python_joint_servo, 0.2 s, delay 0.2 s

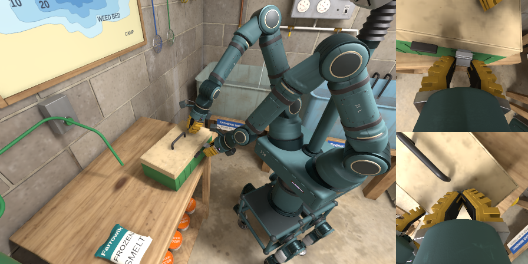R joints 0 10 -9 127 134 -19 30, 496 -278 121, 44 -2 -90, -4 -100 0, 0. L joints -54 43 -21 124 146 20 19, 455 -173 72, 41 -59 -70, -82 -57 0, 23. Torso joints 73. Camera 742 350 639, -32 -72 -62, -91 42 -1
right.servo_j([0.002, 0.168, -0.155, 2.221, 2.343, -0.333, 0.521])
right.gripper.move(0.000)
left.servo_j([-0.949, 0.751, -0.369, 2.168, 2.541, 0.355, 0.331])
left.gripper.move(0.023)
torso.move(0.073)

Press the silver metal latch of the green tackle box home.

right.servo_j([0.001, 0.171, -0.156, 2.221, 2.340, -0.331, 0.525])
left.servo_j([-0.954, 0.752, -0.373, 2.169, 2.545, 0.365, 0.328])
left.gripper.move(0.035)
